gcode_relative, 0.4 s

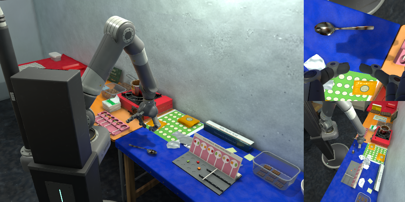R 429 -218 87, 3 5 -100, 43 90 6, 21, tips 0 -23 157, 30 125 157, 0 21 160, -30 124 157. Base. Camera -798 -481 917, 87 17 -46, 18 -98 -1

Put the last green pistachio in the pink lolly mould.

G91 G1 X-51.8 Y-82.1 Z-0.8 A-0.3 B0.4 C-0.3 S21.3
